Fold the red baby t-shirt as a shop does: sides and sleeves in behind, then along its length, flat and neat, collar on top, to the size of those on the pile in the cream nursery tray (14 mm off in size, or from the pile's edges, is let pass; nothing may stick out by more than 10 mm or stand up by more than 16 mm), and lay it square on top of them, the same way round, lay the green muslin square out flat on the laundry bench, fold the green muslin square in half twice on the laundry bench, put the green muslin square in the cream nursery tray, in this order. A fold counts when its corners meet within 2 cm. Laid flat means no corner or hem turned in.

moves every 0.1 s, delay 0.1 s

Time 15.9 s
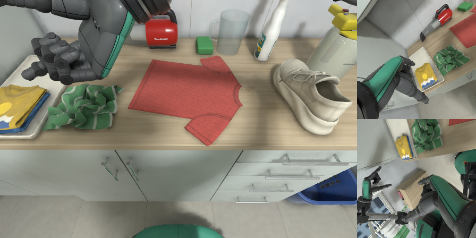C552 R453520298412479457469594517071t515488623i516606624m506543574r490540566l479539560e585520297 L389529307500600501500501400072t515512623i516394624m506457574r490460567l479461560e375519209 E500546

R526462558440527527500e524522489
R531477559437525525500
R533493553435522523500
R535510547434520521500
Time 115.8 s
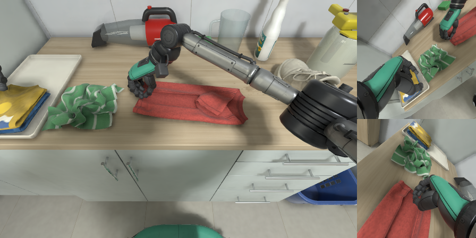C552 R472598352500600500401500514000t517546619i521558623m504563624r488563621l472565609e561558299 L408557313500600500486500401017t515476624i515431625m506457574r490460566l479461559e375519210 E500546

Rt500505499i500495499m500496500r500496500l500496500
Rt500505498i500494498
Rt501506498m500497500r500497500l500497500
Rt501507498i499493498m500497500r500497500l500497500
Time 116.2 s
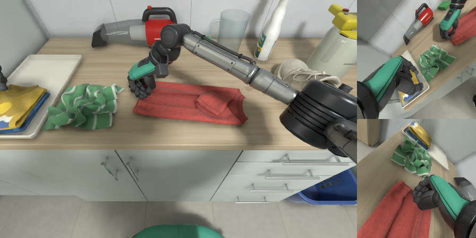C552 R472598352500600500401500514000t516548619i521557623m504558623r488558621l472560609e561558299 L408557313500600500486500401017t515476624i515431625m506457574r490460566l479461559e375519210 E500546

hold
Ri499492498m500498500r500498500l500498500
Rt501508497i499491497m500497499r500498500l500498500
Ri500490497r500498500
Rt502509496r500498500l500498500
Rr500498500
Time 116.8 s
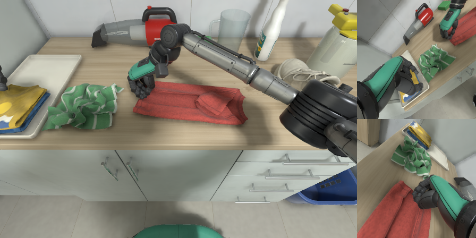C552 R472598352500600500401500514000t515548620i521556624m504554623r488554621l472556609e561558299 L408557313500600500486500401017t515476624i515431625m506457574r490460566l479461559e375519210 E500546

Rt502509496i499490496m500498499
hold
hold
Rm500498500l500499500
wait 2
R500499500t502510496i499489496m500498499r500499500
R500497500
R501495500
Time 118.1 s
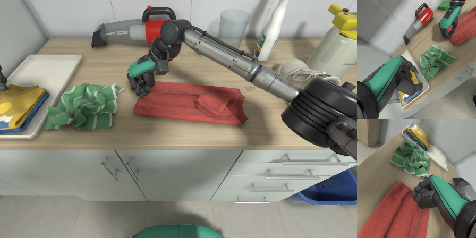C552 R472596352500600500401500514000t516549620i521556625m504553623r488551621l472553609e561557300 L408557313500600500486500401017t515476624i515431625m506457574r490460566l479461559e375519210 E500546

R501491500r500496500
R502491499i499495500m500498501
R502492499t500501501i499492498m500495500
R502493500t500504500m500495500
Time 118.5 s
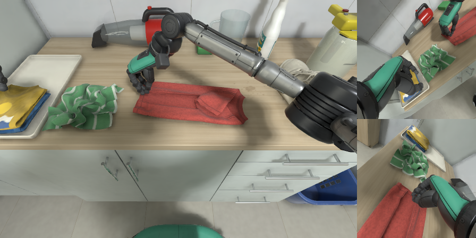C552 R473592352500600500401500514000t515543624i521554626m504552625r488547621l472549609e562555300 L408558313500600500486500401017t515476624i515431625m506457574r490460566l479461559e375519210 E500546

Ri500493498m500495500
R501498500t501503499i500497499m500500499r500504500l501504500
Rt501501499i500498499m501501499
Rr500503500
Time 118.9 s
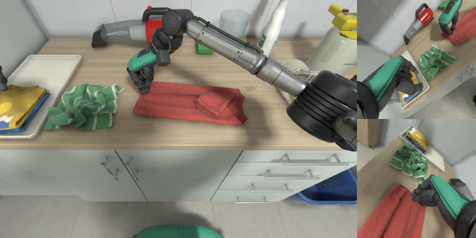C552 R473591352500600500401500514000t515542625i522552626m503549626r488549621l472551609e563554300 L408558313500600500486500401017t515476624i515431625m506457574r490460566l479461559e375519210 E500546

R500500500t500503499i499497499
Rt500505499i499496499
hold
Rt501504499
Rt501503499i500496499
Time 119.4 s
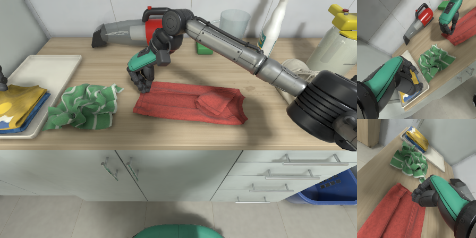C552 R473591352500600500401500514000t515543625i521553626m504551626r488551621l473553609e563554300 L408558313500600500486500401017t515476624i515431625m506457574r490460566l479461559e375519210 E500546

Rt501502499
hold
Ri499497499
Rt500503499
hold
hold
Rt501504499
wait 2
Rt501503499i500498499
hold
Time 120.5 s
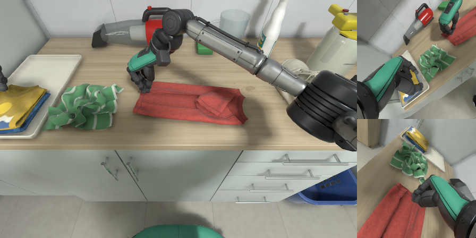C552 R473591352500600500401500514000t514542625i521551626m504551625r488551621l473553609e563554300 L408558313500600500486500401017t515476624i515431625m506457574r490460566l479461559e375519210 E500546

hold
hold
hold
hold
Ri501501500
Rt500504499
hold
Rt500503499
Rt500502499i500502500
hold
hold
Rt501504499i500501500
hold
hold
hold
hold
hold
hold
hold
hold
hold
hold
Rt500503499
hold
Ri500502500
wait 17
Rt500503498
hold
Rt500504499i501501500
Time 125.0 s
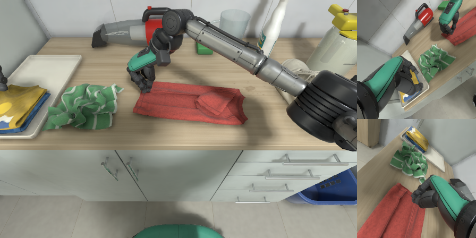C552 R473591352500600500401500514000t514540625i521550625m504550625r488551621l473553609e563554300 L408558313500600500486500401017t515476624i515431625m506457574r490460566l479461559e375519210 E500546

Rt501505499m500499500
R500500500t501504499r500501500l500501500
R499501500t500500499i501507502m500502500r500503500l499503500
R499502500500500501500t500496500i501510502m500505500r500505500l500505500
Rt500492500i501512502m500509501r500508500l500506500
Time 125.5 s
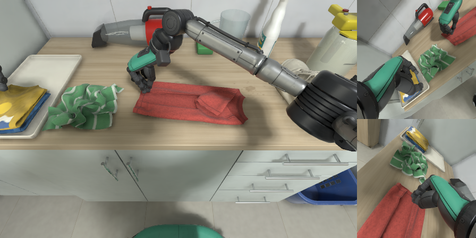C552 R473591352500600500401500514000t514540624i522550625m504550625r488552621l473554609e563554300 L408558313500600500486500401017t515476624i515431625m506457574r490460566l479461559e375519210 E500546

R500501500500500501500t500495500i500506499m500505500r500504500l500504500
R499502500500500501500t501494500i499509499m500507500r500506500l500506500
R499502500500500501500t501498500i499504498m500502499r500502500l500503500
R499501499501500501500t501495500i499507499m500506500r500506500l500506500
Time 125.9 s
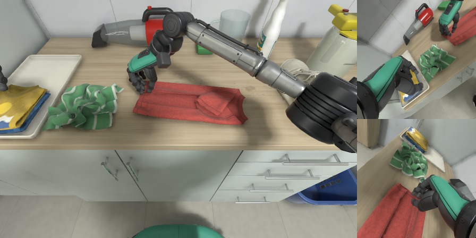C552 R473592352499600500401499514008t514534624i522558626m504558625r488558621l472560609e563555300 L408558313500600500486500401017t515476624i515431625m506457574r490460566l479461559e375519210 E500546

R500502499501500501500l500505500
R500502500500500501500t500495500i500504500m500505500r500505500l500506500
R499501500500500502500t500496500i500503500m500505500r500505500l500505500
R499501500t500496500i500503500r500504500l500504500
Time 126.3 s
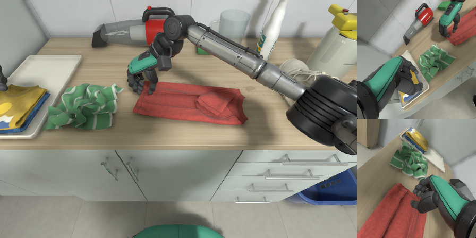C552 R473593352497600501401497514020t515529624i521565625m504564625r488564621l472567609e563556300 L408558313500600500486500401017t515476624i515431625m506457574r490460566l479461559e375519210 E500546

R500502500t500496500i500504500m500505500r500505500l500504500
R499502500500500501500t500496500i500504500l500504500
hold
Rl500501500
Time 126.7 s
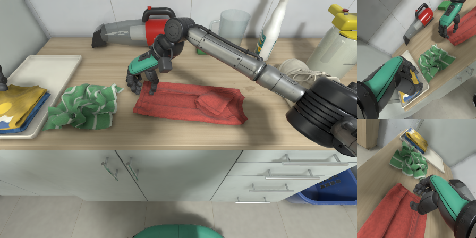C552 R472594352495600501401495514029t515525624i521569625m504569625r488570621l472572609e564557299 L408558313500600500486500401017t515476624i515431625m506457574r490460566l479461559e375519210 E500546

hold
hold
R500502500
R500504500
R500506500
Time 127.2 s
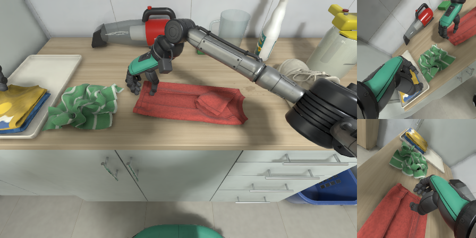C552 R472594352495600501401495514032t515523624i521570625m504570625r488571621l472573609e563557299 L408558313500600500486500401017t515476624i515431625m506457574r490460566l479461559e375519210 E500546

R500506500
R500506500
R500506500
R501505500
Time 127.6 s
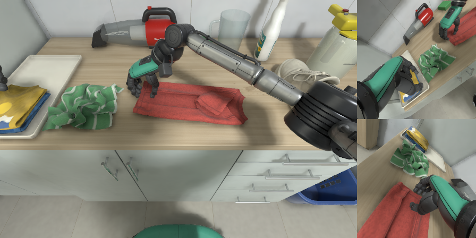C552 R472597352495600501401495514032t515523624i521570625m504570625r488571621l472573609e563558299 L408558313500600500486500401017t515476624i515431625m506457574r490460566l479461559e375519210 E500546

R501504500
hold
R500502499
Rt501500501
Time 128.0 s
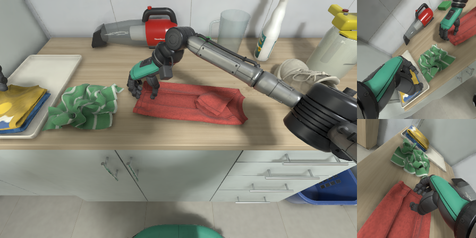C552 R472598353495600501401495514031t515524624i521570625m504570625r488571621l472573609e563559299 L408558313500600500486500401017t515476624i515431625m506457574r490460566l479461559e375519210 E500546

hold
Rt501501501i500498500m500498500r500498500l500498500
R500502500t501505500i500497500r500494500l500494500
R500502500500500501500t502514497i500493499m500496499r500494500l500494500
Rt502523493i499489497m500494498r500494500l500494500
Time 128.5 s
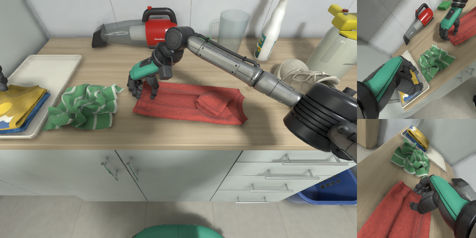C552 R472598353495600501401495514028t515525625i521568625m504568625r488567621l472569609e563559299 L408558313500600500486500401017t515476624i515431625m506457574r490460566l479461559e375519210 E500546

R500502500500500501500t502521493i499488497m500493498r500496500l500496500
R500501500500500501500m500494499r500497500l500497500
R501500500500500502500t501506498i500495499r500497500l500497500
Ri500494499m500497500r500497500l500497500
